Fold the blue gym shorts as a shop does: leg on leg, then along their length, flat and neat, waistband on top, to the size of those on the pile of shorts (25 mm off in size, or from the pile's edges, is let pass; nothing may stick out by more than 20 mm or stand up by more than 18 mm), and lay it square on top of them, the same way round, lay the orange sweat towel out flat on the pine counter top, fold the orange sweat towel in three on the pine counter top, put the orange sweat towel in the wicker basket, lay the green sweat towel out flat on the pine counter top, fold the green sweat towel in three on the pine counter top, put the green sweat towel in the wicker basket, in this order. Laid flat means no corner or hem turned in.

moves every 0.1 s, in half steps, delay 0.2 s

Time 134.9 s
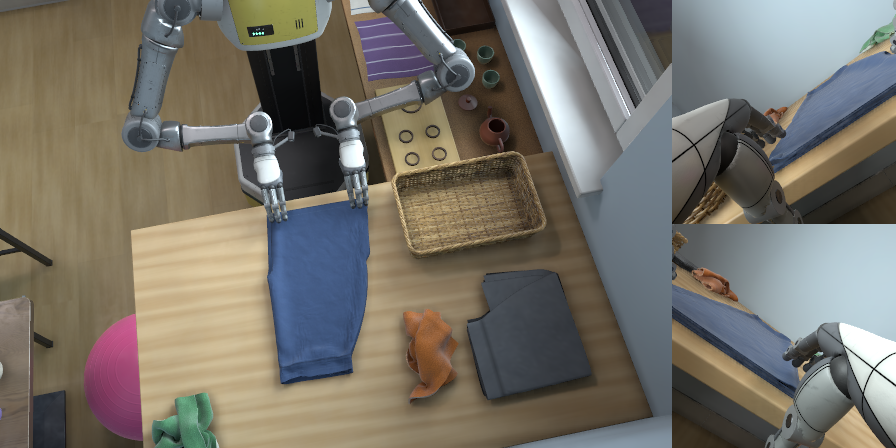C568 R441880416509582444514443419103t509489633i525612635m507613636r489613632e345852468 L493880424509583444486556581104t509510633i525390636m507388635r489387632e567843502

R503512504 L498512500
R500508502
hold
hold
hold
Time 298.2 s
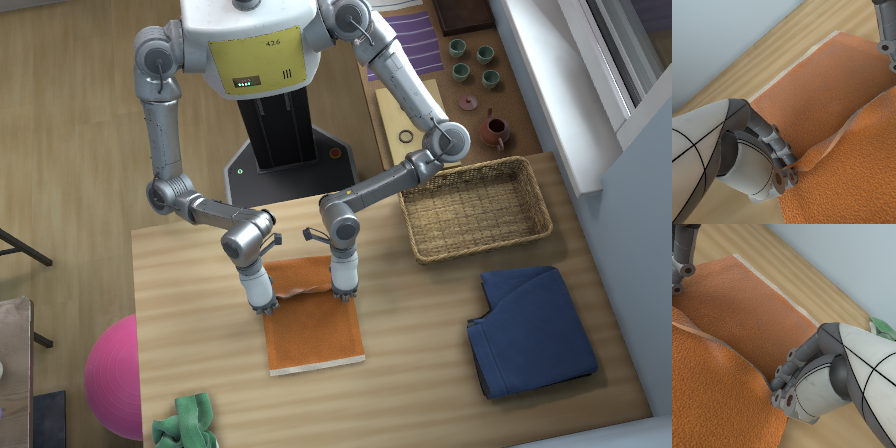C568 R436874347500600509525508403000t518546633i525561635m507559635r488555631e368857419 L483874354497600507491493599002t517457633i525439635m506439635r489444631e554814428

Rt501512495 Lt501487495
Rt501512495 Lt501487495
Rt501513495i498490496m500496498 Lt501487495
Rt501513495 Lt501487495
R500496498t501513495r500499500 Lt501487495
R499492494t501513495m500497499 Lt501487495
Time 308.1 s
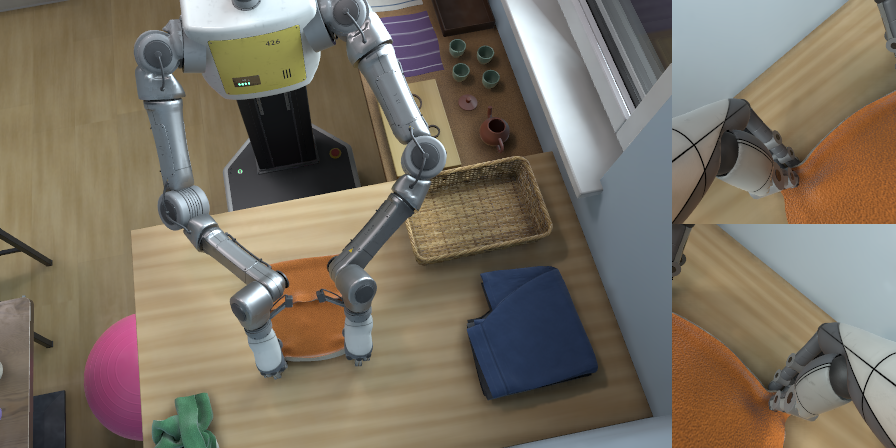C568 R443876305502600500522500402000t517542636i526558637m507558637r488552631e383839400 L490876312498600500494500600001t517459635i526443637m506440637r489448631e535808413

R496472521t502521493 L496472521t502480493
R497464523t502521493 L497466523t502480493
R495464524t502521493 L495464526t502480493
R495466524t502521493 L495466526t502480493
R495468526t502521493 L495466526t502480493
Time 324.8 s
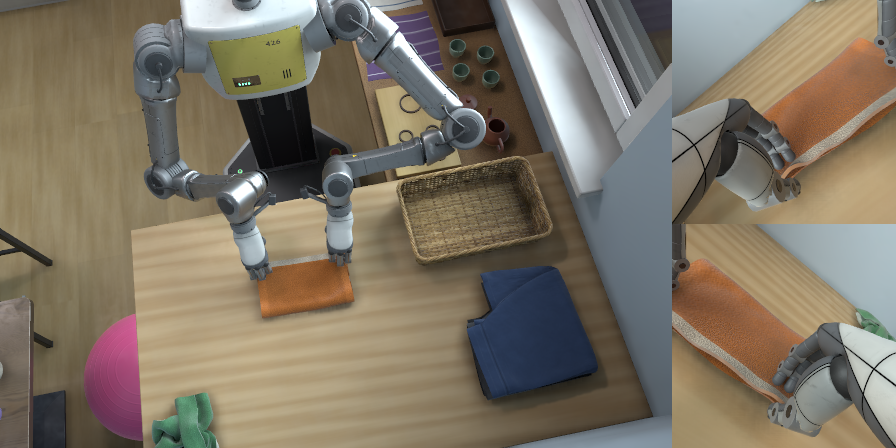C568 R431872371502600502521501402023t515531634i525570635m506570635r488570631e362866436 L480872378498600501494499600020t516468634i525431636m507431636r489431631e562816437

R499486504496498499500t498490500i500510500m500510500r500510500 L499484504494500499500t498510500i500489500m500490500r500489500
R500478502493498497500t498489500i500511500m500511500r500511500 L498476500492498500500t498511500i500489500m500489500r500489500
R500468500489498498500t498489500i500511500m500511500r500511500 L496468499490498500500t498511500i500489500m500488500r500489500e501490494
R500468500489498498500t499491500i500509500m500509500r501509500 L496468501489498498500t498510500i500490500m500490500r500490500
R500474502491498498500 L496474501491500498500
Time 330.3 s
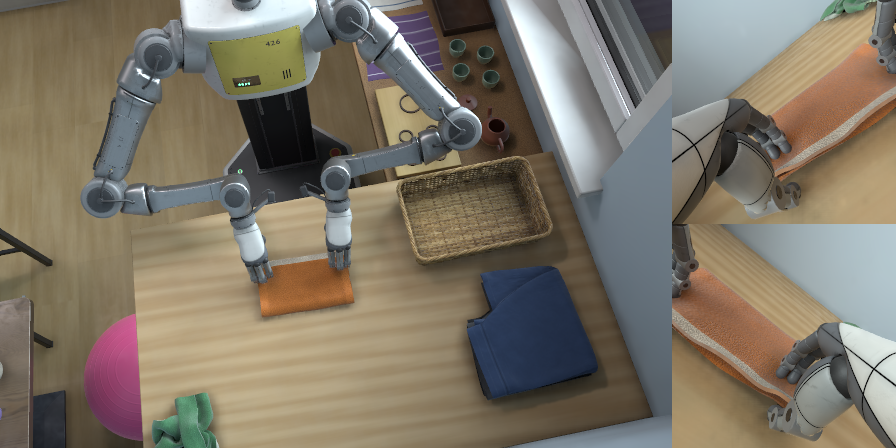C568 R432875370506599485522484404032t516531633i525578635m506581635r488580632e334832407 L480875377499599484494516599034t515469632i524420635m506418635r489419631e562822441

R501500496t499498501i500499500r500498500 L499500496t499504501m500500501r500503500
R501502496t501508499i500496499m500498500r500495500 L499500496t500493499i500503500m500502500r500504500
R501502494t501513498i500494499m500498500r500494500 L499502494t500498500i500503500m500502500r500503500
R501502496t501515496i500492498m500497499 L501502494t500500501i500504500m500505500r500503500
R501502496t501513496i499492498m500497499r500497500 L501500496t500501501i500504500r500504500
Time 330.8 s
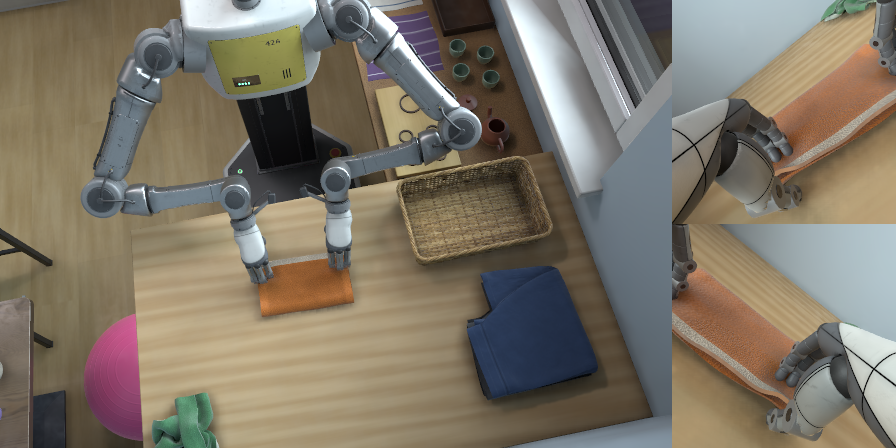C568 R432876369506599485522484404029t515530634i525575635m506577635r488575632e335831407 L480875376499599484494516599032t515471634i525423635m506421635r489423631e562822441

R501500496t500510497i499493499m500497500r500497500 L499500496t500499500m500504500
R501502496t499505498 L499500496t501496500i500504500m500504500r500504500
R501502496t499504499i500496499m500498500r500498500 L501500496m500504500
R499502496t499504499i500495499m500498500r500498500 L501500496t501496500i500504500m500504501r500504500
R499502496t499505499m500498500 L499500496m500504500
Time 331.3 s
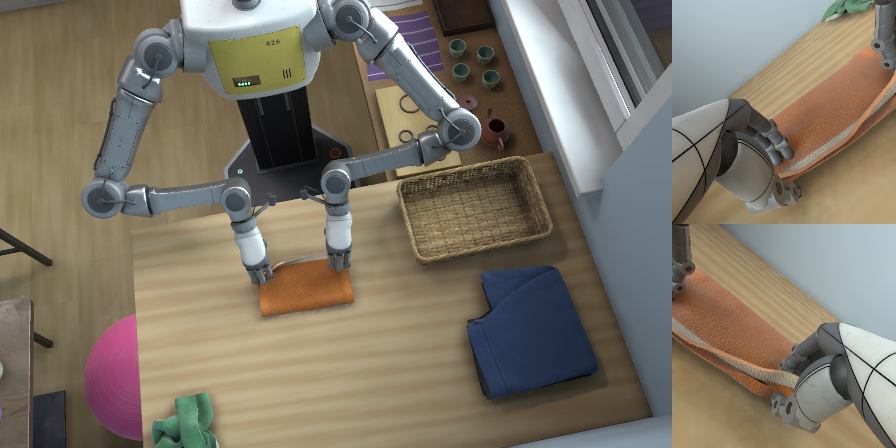C568 R432876367506599485522484404011t518543630i524568634m506572634r488571632e335831407 L480875375499599484494516599027t515471634i525429635m506427635r489428631e561822440

R501502496t499505499 L499500496t501496500i500504500m500504500r500504500
R501502496t499505499i500496499m500498500r500499500 L501502496m500505500r500503500
R501502496t499506499i500495499r500498500 L501502496t500495499m500501500r500505500
R499502494t499506498m500498500 L499500496t501488496i499506498m500503499r500505500
R499502494t500506498m500498500 L499500496t502482494i499509497m500505498
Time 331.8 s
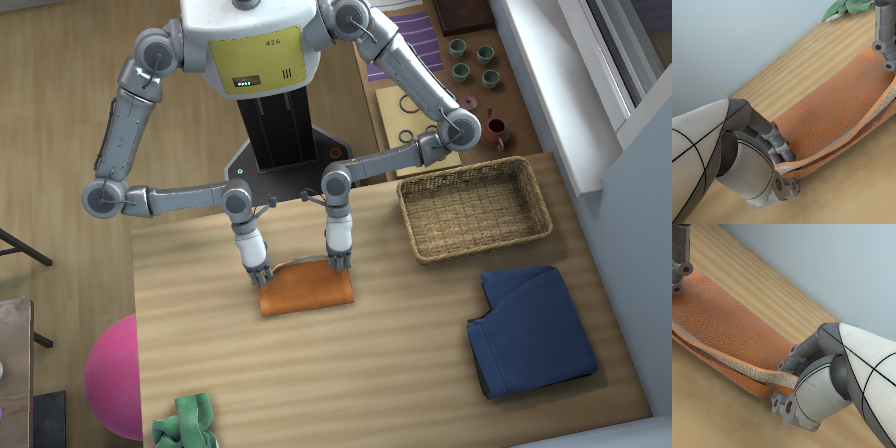C568 R433876366506599485522484404008t518544631i524566634m506570633r488568631e335831406 L480875373499599484494516599016t516466635i525434635m506433635r489434631e561821440

R501502496t500507498i499495499m500497500r500499500 L501502496t501484495
R501502496t500507498r500499500 L501502496t501488496m500504499
R499502496t500507498i499495499r500499500 L501502496t500490497
R499502496t500507498i500494499r500499500 L501502496t500490497r500501500
Rt500508498m500497500r500499500 Lt500490497i499507498
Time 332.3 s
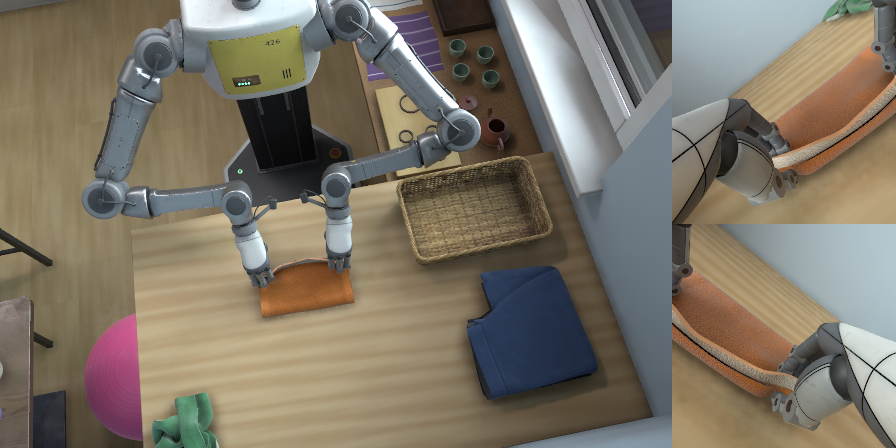C568 R433875365506599485522484404006t518544631i524566634m506568634r489566631e336831406 L480875372499599484494516599005t517457632i524437634m506435634r489438631e561821439

Rt500508497i500494498r500499500 L502502500t500490497m500503499
R500504500t500509497i499493498r500498500 Lt500490496m500504499r500501500
Rt500509497m500496499r500498500 Lt500490496i499508497
Rt500509497 Lt500489496
Rt500509497 L502504500t500489496
Rt500510496r500499500 Lt500489497
Rt500510496 Lt500489496
Rt500510497 Lt500489496
Rt500509497 Lt500489496m500504499r500501500
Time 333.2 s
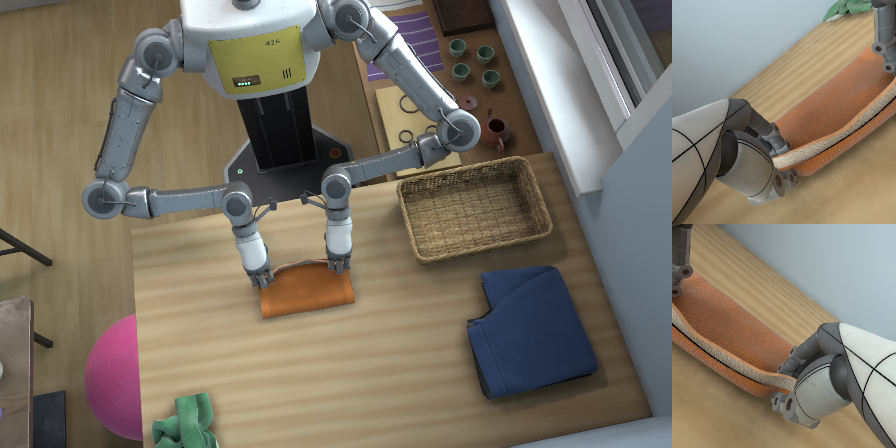C568 R433875364506599485522484404005t518544632i524565635m506567634r489563631e336831405 L480875371499599484494516599004t517457632i524437635m506435634r489439631e561821439

R498502500t500509497 L502500500t500489496
R500494498t500510496i499492497m500496499r500499500 L504492497t500489496
R501482494498500500500t500510496 L503480495498500500500t500489496i499509498
R500470492496500501500t500510496 L502470491496500499500t500489496
R500462490496500499500t500510497 L502462491496500499500t500489496i499509497
R502456489496500499500t500509497 L502458489496500499500t501488496i499509497m500504499r500501500
R504454489496500499500t500509497 L502454489494500499500t501488496e503474487
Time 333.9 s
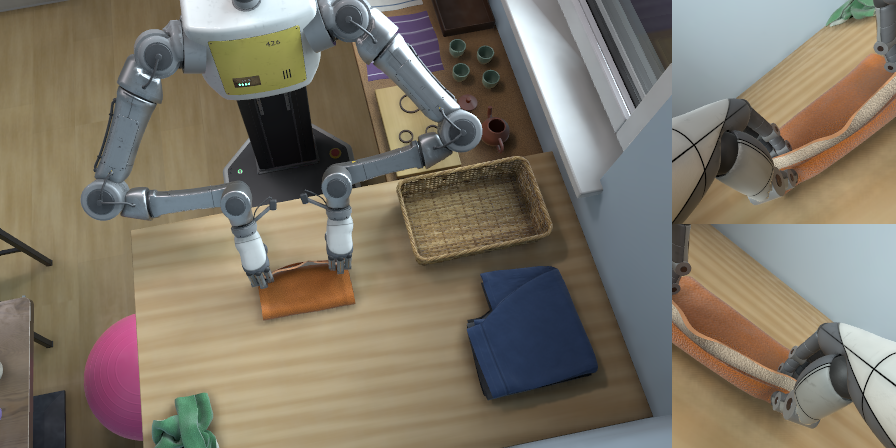C568 R433871362506598484522483404004t518545632i524565635m506567635r489562631e336829404 L480871370499598483494517598004t517457633i525437635m506436635r489440631e561820438

R503454487496500499500t500510497e504474481 L503452487t501488496
R503450485496500499500t500510497 L503450485496500501500t501488496i499510497r500501500
R503448483496500499500t500510496 L502448481496500501500t501488495m500505498
R504448481496500499500t500510496i499491497m500495498r500499500 L502446481496500499500t501488495
R504446479496500499500t500510496 L504446481496500499500t501487495r500501500
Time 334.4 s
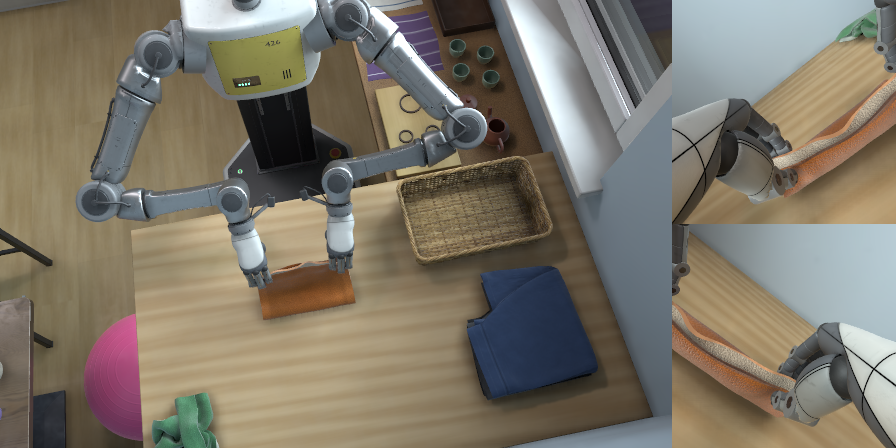C568 R434857358507598480522479405004t518546632i524565635m506567635r489562631e337822400 L481857365499598478494522597003t517457633i525437636m506436635r489441632e563812435

R504444481496500499500t500510496e506468480 L504444481496500499500t501487495e501466485
R503442485496500499500t500510496e504466481 L503444485496500499500t501487495e503464485
R502442489496500499500t500510496e505468483 L501442487496500501500t501487495e501466487
R500444492496500499500t500510496e505472485 L500444492496500501500t501487495e502470489
R501444494496500499500t500510496e507472484 L501442494496500499500t501487495e502466491
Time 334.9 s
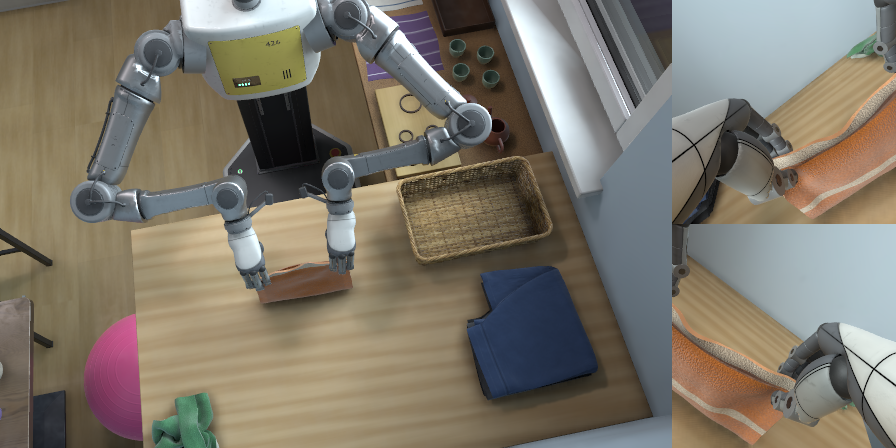C568 R435843352508597476522475406004t518546632i524565635m506567635r489561631e338815395 L482843360499597475494525597003t517457633i526438636m506437635r489442632e563803432

R501446496496500501500t500509496e505470485 L501446496496500499500t501487495
R501446496496500501500t500509496 L501446496t501487495
R501448496t500510496 L500450498498500500500t501487495i498510496
R500452498498500498500t500510496 L500452498496500501500t501487495
R500454498t500510496 L500454498t501487495
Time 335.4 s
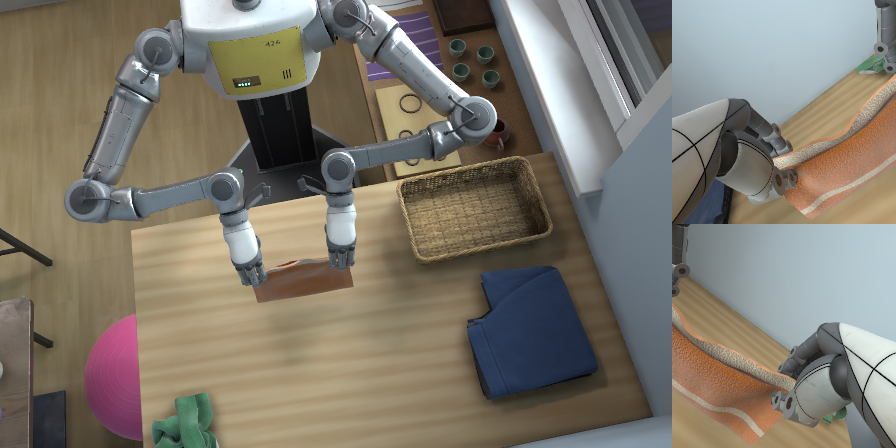C568 R436829350508596473522472406004t518545632i524565635m506566635r489561631e339807391 L482828358499596472494528596003t517457633i526438636m507437635r489442632e564795429

R500460500498500498500t500510496 L500458500498500498500t501487495
R500462502t500510496 L498464502498500498500t501487495
R500468502498502500500t500510496 L498468502t501487495
R500482502t500510496 L500480502t501487495
R500492502498500500500t500510496 Lt501487495
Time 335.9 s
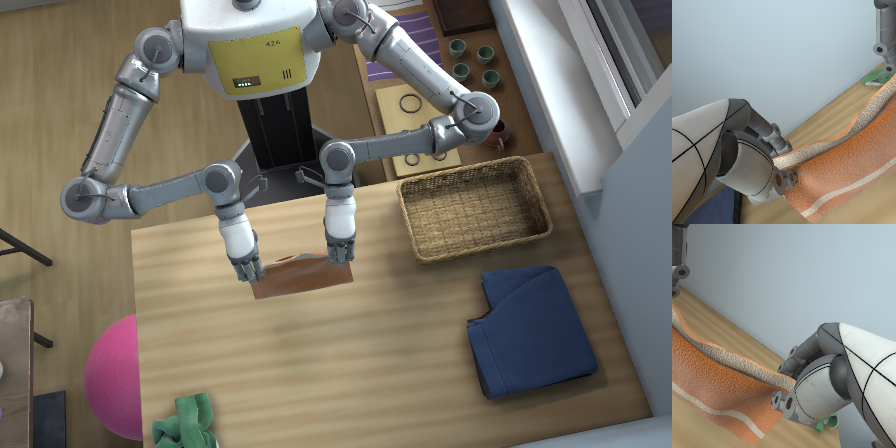C568 R436819350509596472521471407004t518545632i524565635m506566635r489561631e339803390 L482819357500595470494530595003t517457633i525438636m507437635r489442632e564790428

Rt500510496 Lt501487495
Rt500510497m500496499 Lt501487495
Rt500510497 Lt501487495
Rt500510496 Lt501487495
Rt500510496 Lt501487495
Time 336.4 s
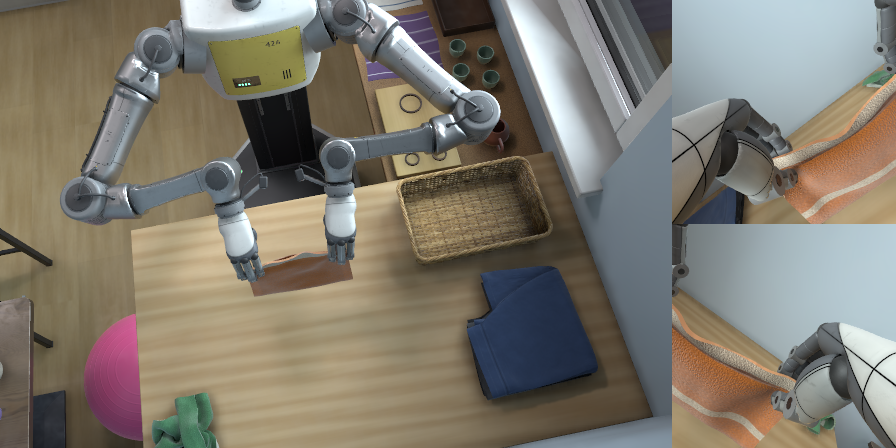C568 R436818350509595471521470407004t518546632i524565635m507567635r489561631e340802389 L482817357500595470494530595003t517457633i525438636m507437635r489442632e564789428

Rt500510496i499490497 Lt501487495
Rt500510496 Lt501487495
Rt500510496 Lt501487495
Rt500510496 Lt501487495
Rt500510496m500495498 Lt501487495
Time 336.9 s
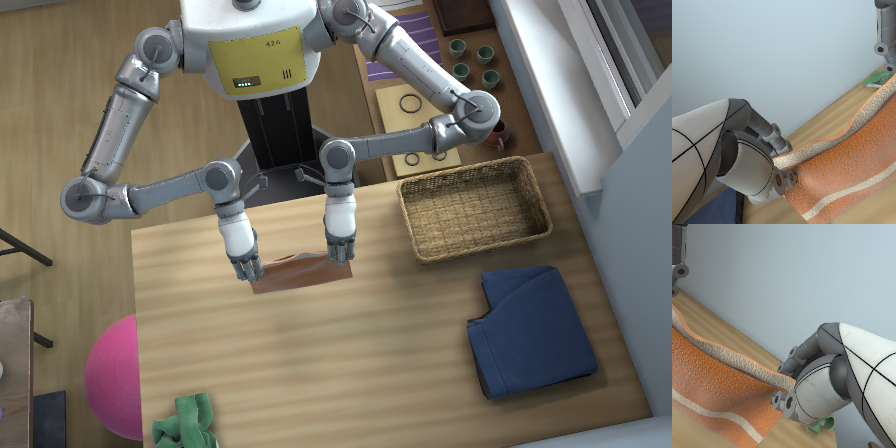C568 R436818350509595471521470407004t518545632i524565635m507567635r489561631e340802389 L482817357500595470494530595003t517457633i525438636m507437635r489442632e564789428

Rt500510496 Lt501487495
Rt500510496 Lt501487495
Rt500510496 Lt501487495 B500500508
Rt500510496 Lt501487495 B500500523
Rt500510496 Lt501487495 B500500540
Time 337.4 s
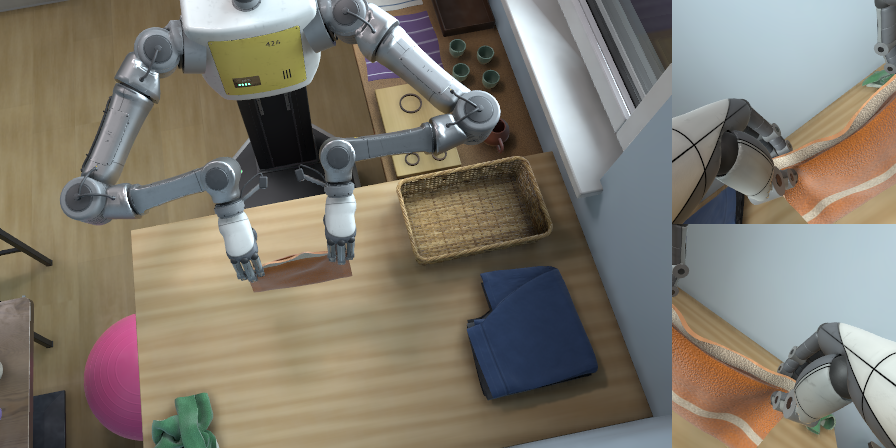C568 R436818350509595471521470407004t518545632i524565635m507566635r489561631e340802389 L483817357500595470494530595003t517457633i525438636m507437635r489442632e564789428

Rt500511496 Lt501487495 B500500553
Rt500511496r500499500 Lt501487495 B500500562
Rt500511496 Lt501487495 B500500567
Rt500511496 Lt501487495 B500500567
Rt500511496 Lt501487495 B500500560
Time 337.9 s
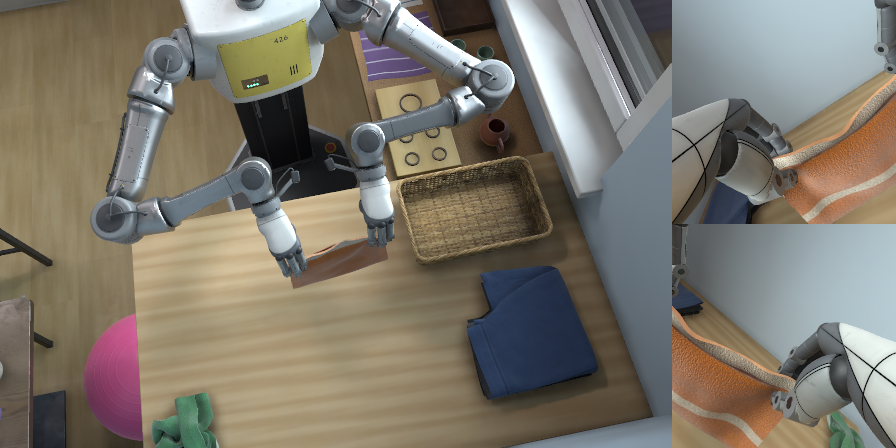C568 R467818353514595473539470413004t518545632i524565635m507566635r489561631e366802372 L512818370506595471475530592003t517457633i526438635m507437635r489442632e577789456

Rt500511496 Lt501487495 B500500549
Rt500511496 Lt501487496 B500500533
Rt500511496 Lt501487496 B500500516
Rt500511496 Lt501487496
Rt500511496 Lt501487495
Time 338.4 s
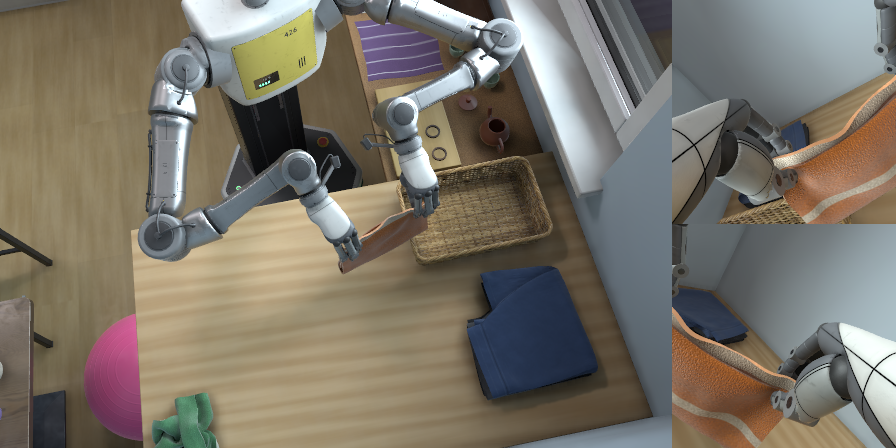C568 R491818361518595476552470420004t518545632i524565635m507566635r489560631e387802364 L532817384510595472461530587003t517457633i526438635m507437635r489442632e583789479

Rt500511496 Lt501487495r500501500
Rt500511496 Lt501487495
Rt500511496 Lt501487495
Rt500511496 Lt501487495
Rt500511496 Lt501487495
